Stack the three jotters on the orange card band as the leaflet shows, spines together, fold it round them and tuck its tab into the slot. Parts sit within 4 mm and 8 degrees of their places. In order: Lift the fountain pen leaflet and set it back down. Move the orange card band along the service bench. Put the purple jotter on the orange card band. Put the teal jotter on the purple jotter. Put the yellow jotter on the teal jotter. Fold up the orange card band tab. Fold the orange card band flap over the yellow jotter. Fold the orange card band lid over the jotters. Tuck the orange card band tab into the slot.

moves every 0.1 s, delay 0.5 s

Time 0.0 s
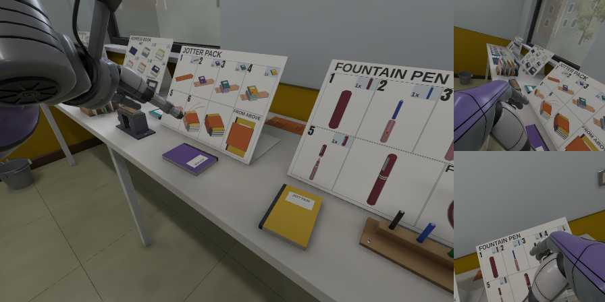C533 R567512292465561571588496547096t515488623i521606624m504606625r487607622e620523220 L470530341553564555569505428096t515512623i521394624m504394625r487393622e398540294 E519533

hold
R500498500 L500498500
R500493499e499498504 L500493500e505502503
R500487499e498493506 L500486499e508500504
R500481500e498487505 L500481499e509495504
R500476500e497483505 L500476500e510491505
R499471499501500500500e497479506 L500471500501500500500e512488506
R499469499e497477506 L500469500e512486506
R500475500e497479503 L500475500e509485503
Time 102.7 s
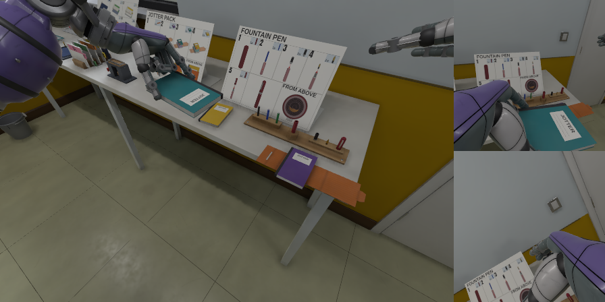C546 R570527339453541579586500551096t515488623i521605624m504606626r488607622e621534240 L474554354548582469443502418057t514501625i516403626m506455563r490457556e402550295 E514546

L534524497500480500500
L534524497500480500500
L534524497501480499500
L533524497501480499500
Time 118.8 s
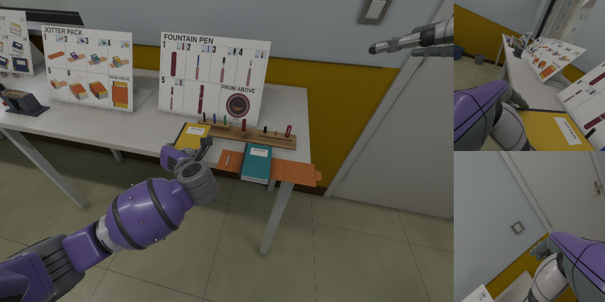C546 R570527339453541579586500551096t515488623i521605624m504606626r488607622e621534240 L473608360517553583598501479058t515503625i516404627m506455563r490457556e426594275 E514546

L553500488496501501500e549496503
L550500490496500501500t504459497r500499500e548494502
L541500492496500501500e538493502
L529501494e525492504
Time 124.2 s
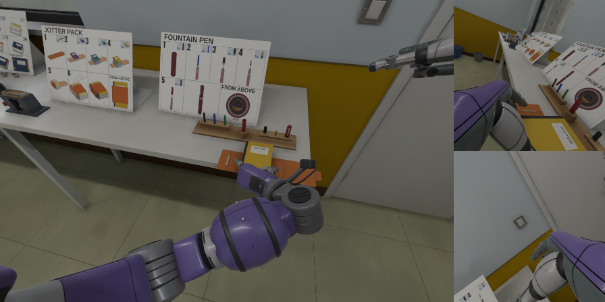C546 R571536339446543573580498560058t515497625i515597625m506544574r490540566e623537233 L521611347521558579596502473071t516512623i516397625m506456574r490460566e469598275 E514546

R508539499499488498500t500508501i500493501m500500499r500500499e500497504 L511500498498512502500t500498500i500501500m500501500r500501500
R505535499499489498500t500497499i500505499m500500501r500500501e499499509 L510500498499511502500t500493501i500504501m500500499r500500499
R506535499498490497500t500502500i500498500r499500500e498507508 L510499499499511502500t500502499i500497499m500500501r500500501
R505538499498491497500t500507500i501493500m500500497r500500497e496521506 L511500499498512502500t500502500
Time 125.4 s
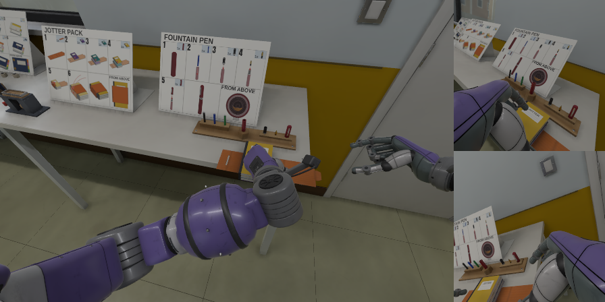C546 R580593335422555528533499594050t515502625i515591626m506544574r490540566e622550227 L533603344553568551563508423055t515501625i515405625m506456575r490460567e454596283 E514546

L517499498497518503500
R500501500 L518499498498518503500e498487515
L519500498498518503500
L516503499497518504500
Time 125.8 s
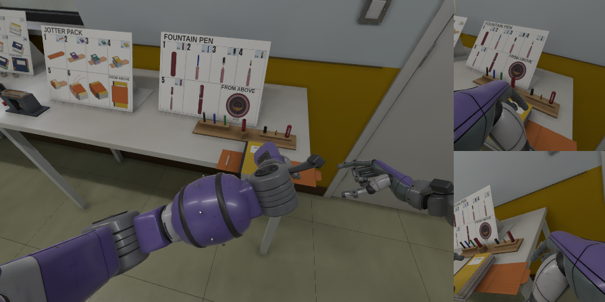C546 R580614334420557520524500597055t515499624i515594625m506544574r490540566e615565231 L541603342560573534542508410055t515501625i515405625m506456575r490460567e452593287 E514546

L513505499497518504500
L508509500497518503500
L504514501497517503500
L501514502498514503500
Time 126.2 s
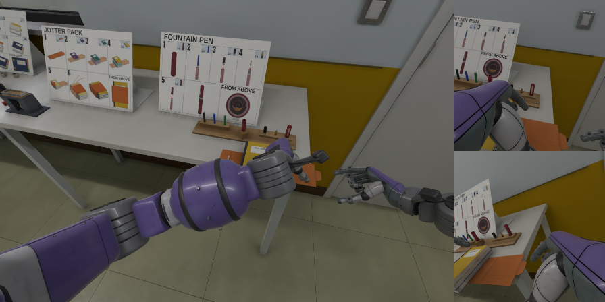C546 R580619334420557519523500597055t515499624i515594625m506544574r490540566e613568232 L549603340562577516517506402055t515501625i515405625m506456575r490460567e452588292 E514546

L500510501499510502500
L499505501
L499502500499502500500
L500501500
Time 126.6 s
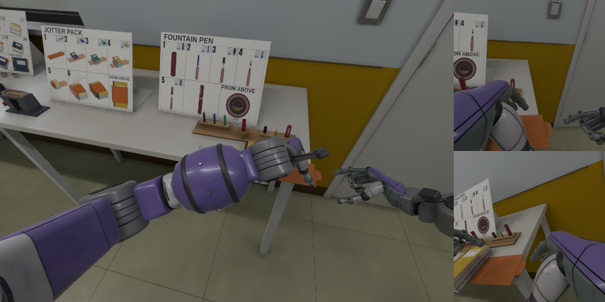C546 R580620334420557519523500597055t515499624i515594625m506544574r490540566e613568232 L554605339560580497492502400055t515501625i515405625m506456575r490460567e451584297 E514546

hold
hold
R498508501 L500507500
R495518501 L500516500e500503497
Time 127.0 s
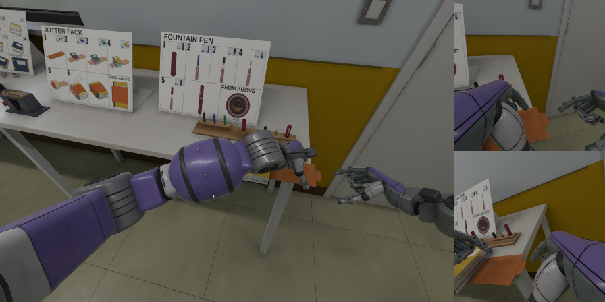C546 R580619334420557519523500597055t515499624i515594625m506544574r490540566e613568232 L554609339556582487477500403055t515501625i515405625m506456575r490460567e450581299 E514546

R491525502 L501524499501500500500e501506495
R489524503 L501525500
R486518503 L501523500
R484507504 L500518500
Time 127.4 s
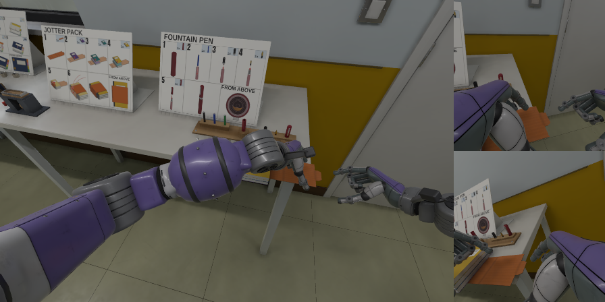C546 R580619334420557519523500597055t515499624i515594625m506544574r490540566e613568232 L554610339556582486477499403055t515501625i515405625m506456575r490460567e450581299 E514546

R486498503 L500514500
R492492502e505491503 L500511500
R496489501e507489502 L500507499
R498489501 L500504499
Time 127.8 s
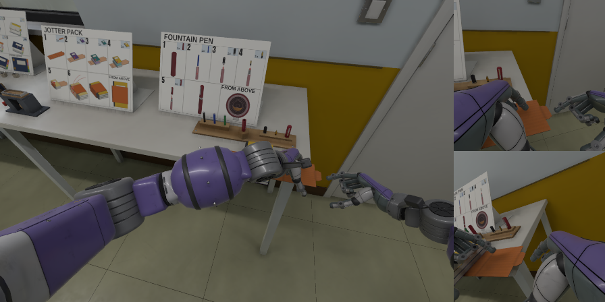C546 R577628335420557519523500597055t515499624i515594625m506544574r490540566e609574234 L554618339556582487477500403055t515501625i515405625m506456575r490460567e450583297 E514546

R496490501 Li499501500
R495490502
R493492502
R491494502
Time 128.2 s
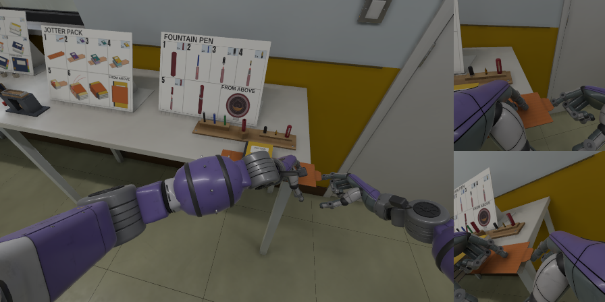C546 R572629336420557519523500597055t515499624i515594625m506544574r490540566e609574235 L555624340556582487477501403055t515501625i515405625m506456575r490460567e451585295 E514546

R490498502
R490500503500499500500 Li499502501
R492503502i501500500 L500503500
R493504502
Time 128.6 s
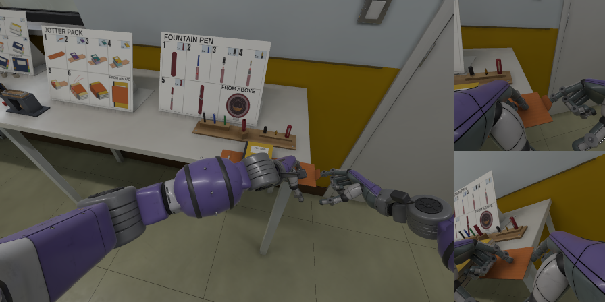C546 R571624337420558519524500597055t515499624i514595625m506544574r490540566e611571236 L555624340557582488477502403055t515501625i516405625m506456575r490460567e451586295 E514546

R496504501
Ri501499500
Li498502500
Ri500499501
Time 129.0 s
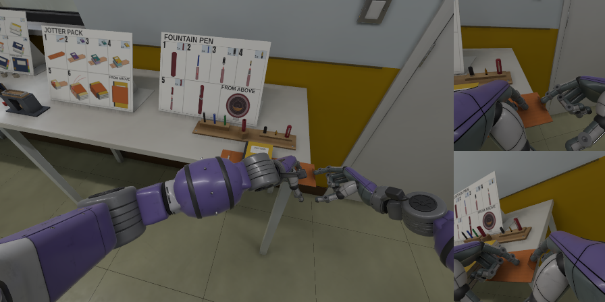C546 R568623338420557519524500597055t515499624i515595625m506544574r490540566e611570237 L555624340557582488477502403055t515501625i515405625m506456575r490460567e451586295 E514546

Ri499498501 L500503500
L499494500498500500500
Ri498499500 L498482500498500499500
R501493500i498499500 L491469501498498496500i500501500
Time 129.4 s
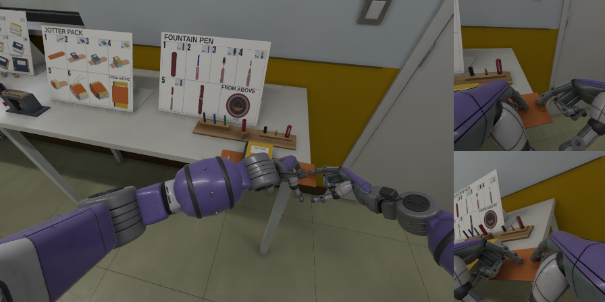C546 R565624338420557519523500597055t515499624i516595625m506544574r490540566e611571237 L555624340557582488477502403055t515501625i515405626m506456575r490460567e451586295 E514546

R501483500 L481464502499496495500i501499500e477493504
R492474503499500499500 L465474503499493494500e465497497
R481472505499500498500 L453488505499490494500e457502488
R476477506499500498500i501501499 L454499505499490495500e461504484
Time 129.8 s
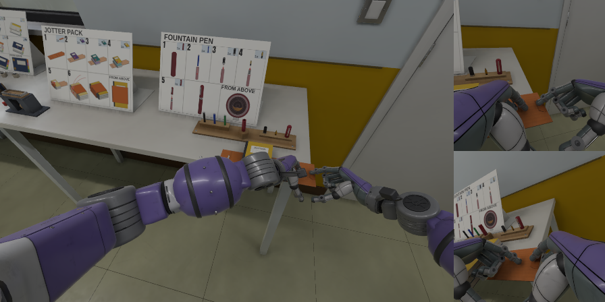C546 R565624338420557519523500597055t515499624i516595626m506544574r490540566e610571237 L554622339557581487477501403054t515501625i514407626m506456575r490460567e450585295 E514546

R478486505500500498500 L466500504500492496500
R479492505 L476500503500494497500
R480494504499499499500 L479501503500495498500
R480494504 L477501503500495498500
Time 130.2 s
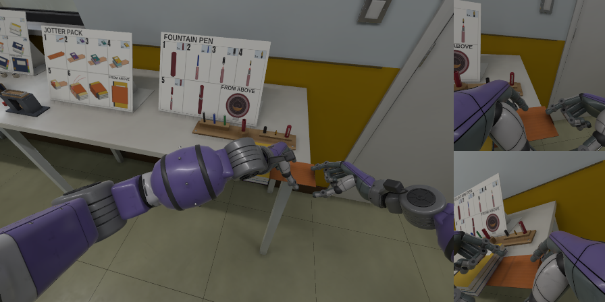C546 R563617339421558518523500597054t515499624i515594626m506544574r490540566e613565238 L544610340563577491484501401054t515501625i514406626m506456575r490460567e441583296 E514546

R474496506499500498500 L467500504499493496500
R463498508499500497500 L453501505499489495500e464496480
R458500511499500496500 L444504507500487494500e460494474
R456505510499500496500 L443510506500487495500e462494470
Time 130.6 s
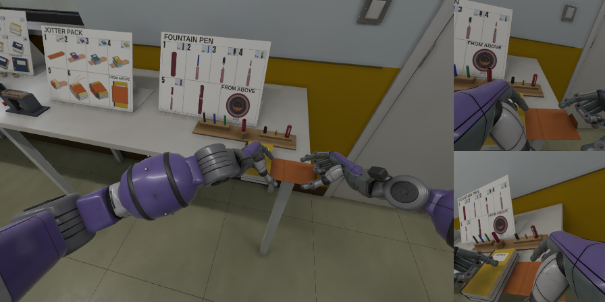C546 R554611341422560518523500597055t515499624i515595625m506544574r490540566e615553246 L531610342568573498495501400054t515501625i515406626m506456575r490460567e428585290 E514546

R466509508 L446517505500487496500e468496468
R481514504 L451525503501488496500e476500468
R492517501e494515505 L462533502501490497500
R497515500e499516500 L478537500500494499500
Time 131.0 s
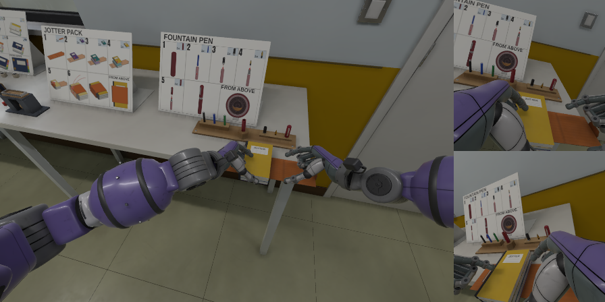C546 R542609343423562518522500597055t515499624i515595625m506544574r490540566e609535263 L516610345572569506508501400054t515501625i515406626m506456575r490460567e418584284 E514546

R500510500e501511498 L496532499500497500500
Re501505499 L508523498
Ri497500500 L514509498
L514497498
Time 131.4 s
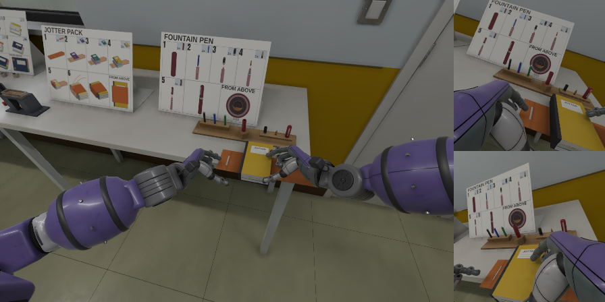C546 R530613346425564517523500597055t515499624i515595625m506544574r490540566e598531276 L495618347574565519525500403054t515501625i515406626m506456575r490460567e405583272 E514546

R499503499498500500500 L510485499
Ri496501500 L507479500
R500504499i496501500 L508475501500503500500i501500500
Ri495501500 L511473501500506500500
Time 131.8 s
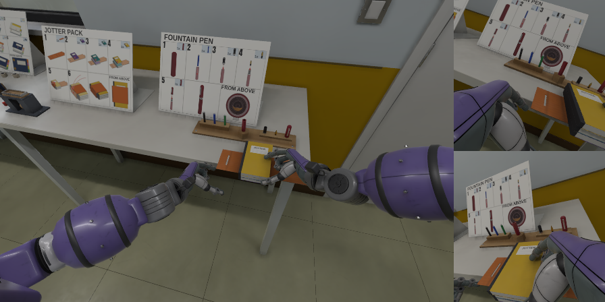C546 R530616347425564518523499597055t515499624i518594625m506544574r490540566e597535276 L493629347573564522528500404054t515501625i515406626m506456575r490460567e407588266 E514546

L515475501500508500500
L519477501500509500500
Ri495501499 L523482500500508500500e505492519
L525487499500507500500i501500499
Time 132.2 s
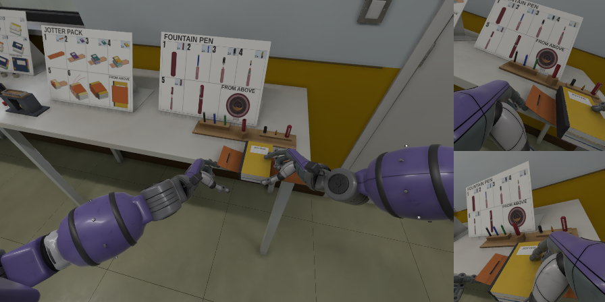C546 R530616347425564519523499597055t515499624i517594626m506544574r490540566e597535276 L497623346573564522528500404055t515501625i514405626m506456575r490460567e409589267 E514546

Ri495501499 L523493498500507500500
Ri495501499 L520498499500507500500
Ri494501499 L515502500500506500500
L511506501500506499500
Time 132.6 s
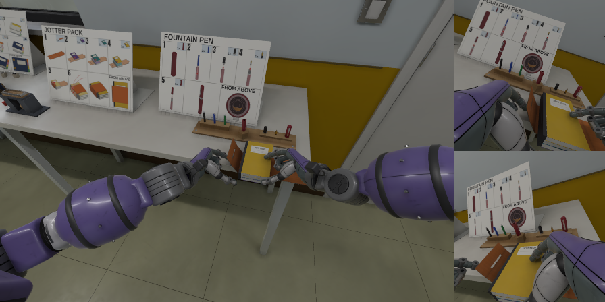C546 R530615347425564519523498597055t515499624i516594626m506544574r490540566e598535276 L504613346575564514518500402055t515501625i515405626m506456575r490460567e408585274 E514546

L506508501500505499500
L502509502i500500501
L499509502499501501500
L497509502
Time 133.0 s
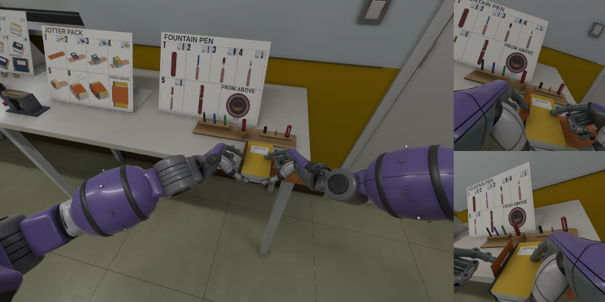C546 R530616347425564519523498597055t515499624i516594626m506544574r490540566e598536276 L513611345576565507509501400055t515501625i515405625m506456575r490460567e412584280 E514546

L497507501
Li498501500
hold
hold
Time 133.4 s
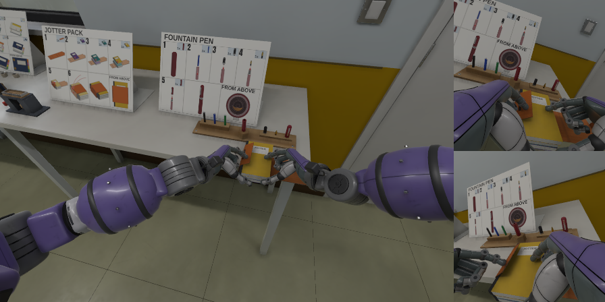C546 R530615347425564519523498597055t515499624i515595626m506544574r490540566e598536276 L515613345577564503503501400055t515501625i516405625m506456575r490460567e413584281 E514546

R501503499 Li497502500
R504494499498500501500
R510484498498500503500 Li497503500
R526483494499500505500
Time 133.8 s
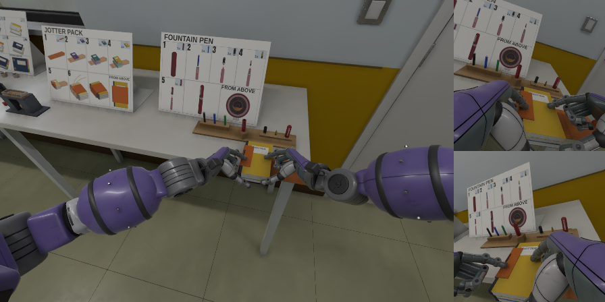C546 R530615347425564519523498597055t515499624i515595626m506544574r490540566e598536276 L514615345577564503503501400055t515501625i517404625m506456575r490460567e413584281 E514546

R540490490500500505500i502500500 L499502500499500500500i497502500
R540499490i503499500 L500503500
R530500493500500502500i504499500
R521501495500500502500
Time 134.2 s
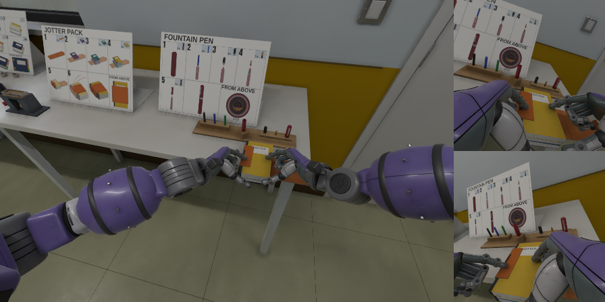C546 R531614346425563518523499597055t515499624i511595625m506544574r490540566e598535275 L514615345577564503503501400055t515501625i516405626m506456575r490460567e413584280 E514546

R521503495
R523503495501500501500 Li498502500
R532505494501501502500
R539507492501501503500
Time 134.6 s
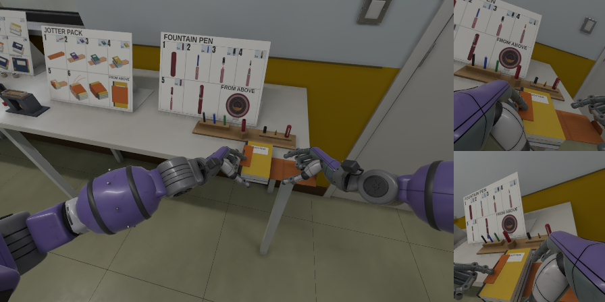C546 R544610343422559518523500597055t515499624i513594625m506544574r490540566e610539262 L514615345577564502502501400055t515501625i515405625m506456575r490460567e413584281 E514546

R542511491501500503500
R539519491501500504500
R533527493501500504500
R520531496
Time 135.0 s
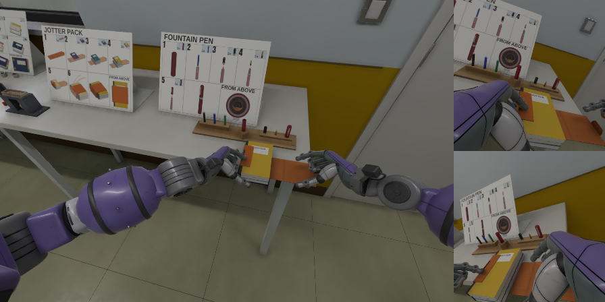C546 R553611341421558518522501597054t515499624i515594625m506544574r490540566e615553248 L514615345577564502502501400055t515501625i515405626m506456575r490460567e413584280 E514546

R507531499501500501500
R496527501
R490518503
R487506504
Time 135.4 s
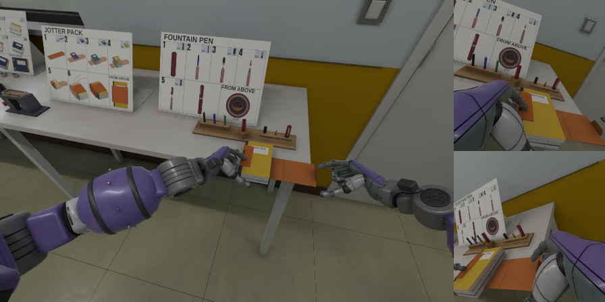C546 R570617337418554519523501597054t515499624i515594625m506544574r490540566e613568235 L514615345577564503502501400055t515501625i515405625m506456575r490460567e413584280 E514546

R488496503
R492485502e509488500
R494477501
R492468503
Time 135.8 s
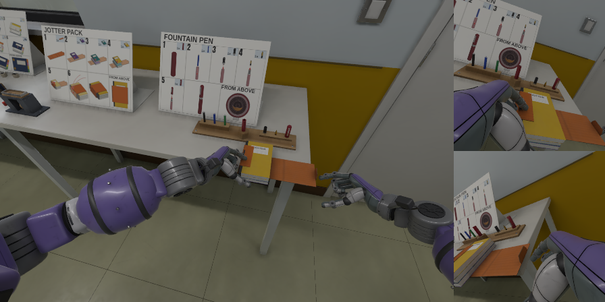C546 R572628336417553519523500597054t515499624i515594625m506544574r490540566e607577234 L514615345577564503502501400055t515501625i515406625m506456575r490460567e413584280 E514546

R486464504500500499500
R480460506499500497500
R476462506499500496500
R474466507499500497500e512455522
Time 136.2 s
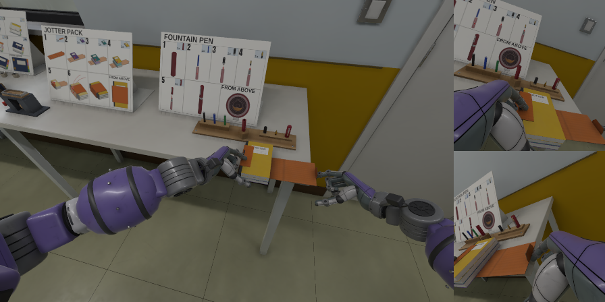C546 R568626337417553519523500597054t515499624i515594625m506544574r490540566e607577235 L514615345577564503502501400055t515501625i515406625m506456575r490460567e413584280 E514546

R472471506i500501500
R474478506i500501501
R475484505
R477489505
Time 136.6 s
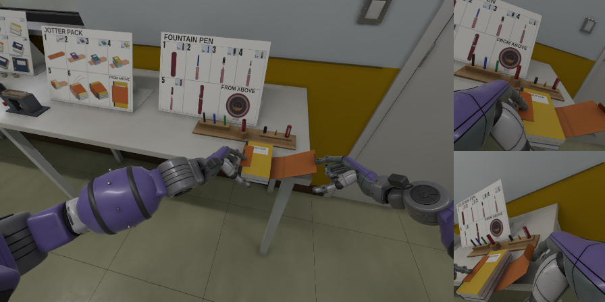C546 R562611339419555519523500597054t515499624i515594625m506544574r490540566e613566237 L514615345577564503502501400055t515501625i515406625m506456575r490460567e413584280 E514546

R476491505500500500500
R471490507
R467493508i500499500
R467498509
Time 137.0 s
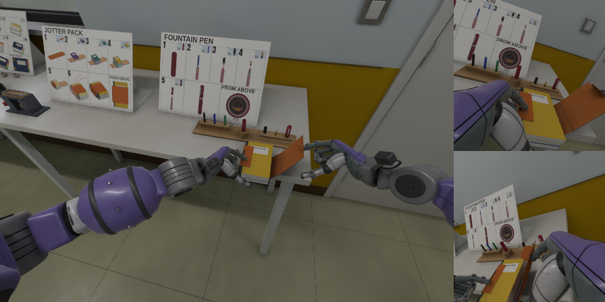C546 R552600342420557519523500597055t515499624i515595625m506544574r490540566e617549246 L514615345577564503502501400055t515501625i515406625m506456575r490460567e413584280 E514546

R468503508500500499500e484518516 Li499502499
R471507507500500498500e483516515
R473511506499500497500e482516514
R476514506499501496500e482515513 Li498502500
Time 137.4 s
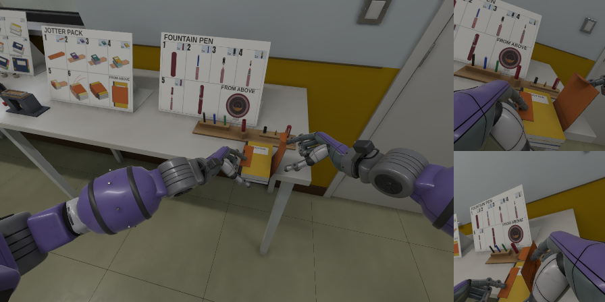C546 R541596344420557519523500597055t515499624i515595626m506544574r490540566e614554249 L514615345577564503502501400055t515501625i515406625m506456575r490460567e413584280 E514546

R479517505499500495500i500500499e483514512
R484517504499500496500e486512509 Li498502501
R489514503499500497500
R494509501
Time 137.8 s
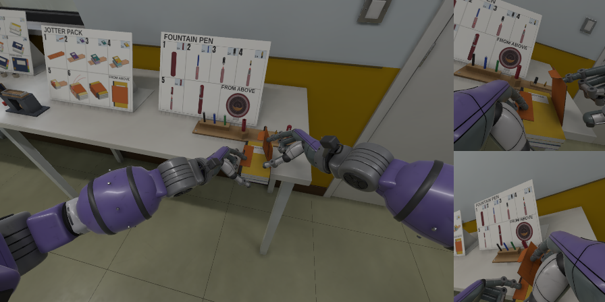C546 R528598347421559518523500597055t515499624i515595626m506544574r490540566e607562255 L514615345577564503502501400055t515501625i515405625m506456575r490460567e413584280 E514546

hold
hold
L494498502499501501500
L488494504499504501500
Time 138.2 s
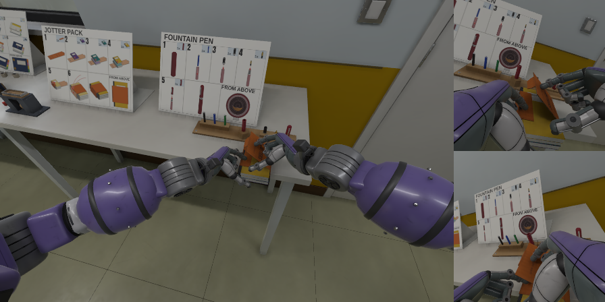C546 R521603349424563518523500597055t515499624i515594625m506544574r490540566e601567259 L514615345577564503502501400055t515501625i515405625m506456575r490460567e413584280 E514546

Ri500499501 L481494508499506500500
L478498510499508500500
L477503512499509500500
L478506514500509500500i500499500
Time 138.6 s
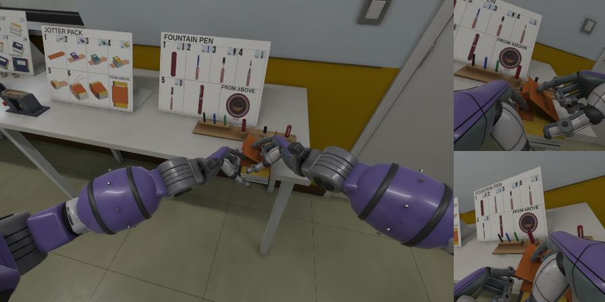C546 R519605349425564517523500597055t515499624i515595625m506544574r490540566e599569260 L514615345577564502502501400055t515501625i515405625m506456575r490460567e413584280 E514546

L481511513500509500500i501499500
L487515511500509500500i502498500
L495515509500507500500
L503512506500505500500e511484519
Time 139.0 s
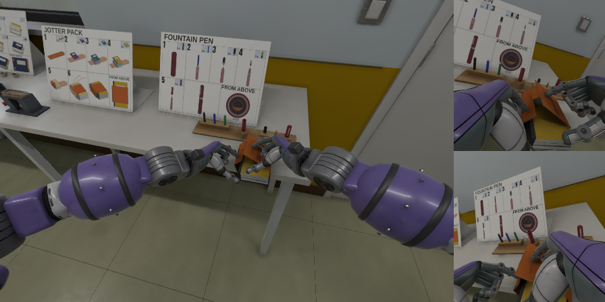C546 R520605349425564518523500597055t515499624i515594626m506544574r490540566e599569260 L506613348576564495493500400054t515501625i513407625m506456575r490460567e407576284 E514546

L511506500
Ri500501499 L513499497
R499502500 L513494496
R498505500 L512494497
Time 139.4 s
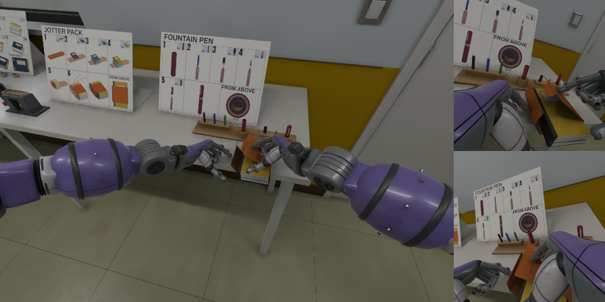C546 R520605349425564518523500597055t515499624i515594626m506544574r490540566e599569260 L500618352575564485481500402054t515501625i515406625m506456575r490460567e404563291 E514546

R497507501 L509496498
R497507501
R498505500 Li500501500
hold
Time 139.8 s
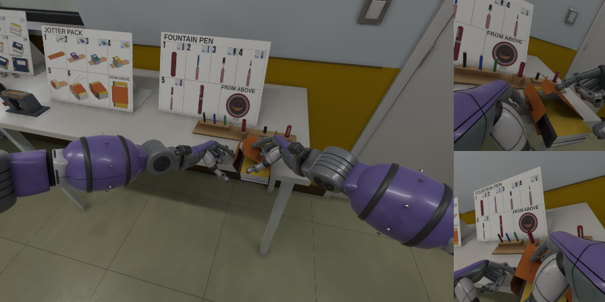C546 R520605349425564517523500597055t515499624i515594625m506544574r490540566e599569260 L504619353575564483477500403055t515501625i515405625m506456575r490460567e407561295 E514546

R500501500i500500501
Ri500499501
hold
hold
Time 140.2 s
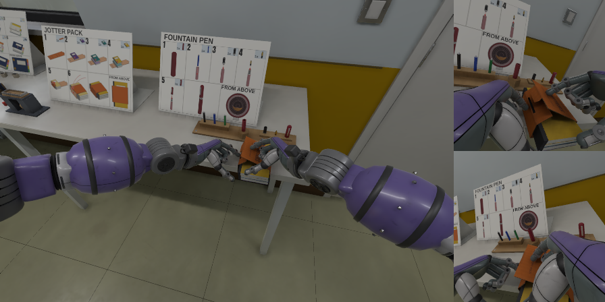C546 R518608349425564517523500597055t515499624i515595625m506544574r490540566e598570260 L506618352575564483477500403055t515501625i515405625m506456575r490460567e408564294 E514546

R499503500 L499501500
R498506500 L497501500
R498508500
R498507501
R498507501
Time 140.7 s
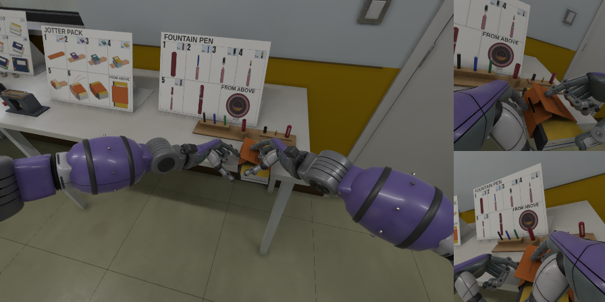C546 R518608349425564517523500597055t515499624i515595626m506544574r490540566e598570260 L506618352575564483477500403055t515501625i515405625m506456575r490460567e408564294 E514546

R498508500 L501500500500501500500
hold
hold
hold
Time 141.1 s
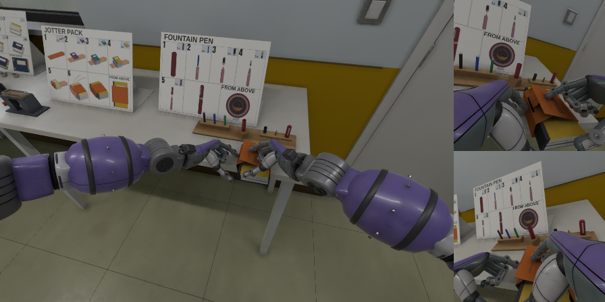C546 R518610349425564518523500597055t515499624i515595626m506544574r490540566e597571260 L505618352575564483478500403055t515501625i515405625m506456575r490460567e408563294 E514546

L502500500i501500501
Ri500499499 L503499499
L503499499
R500501500 L503499499i501500500
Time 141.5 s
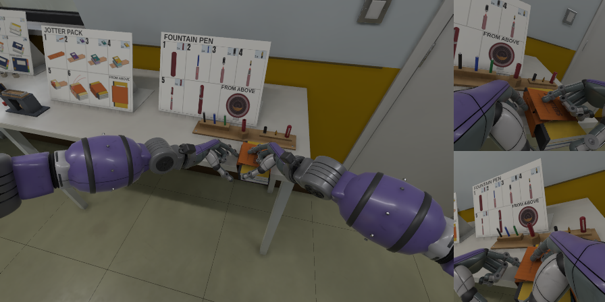C546 R517612349425564518523500597055t515499624i515595626m506544574r490540566e596573260 L505618352575564482477500403054t515501625i515406625m506456575r490460567e408563295 E514546

R500503500i499499500
R500505500
R500507500
R500508500 Li502500500
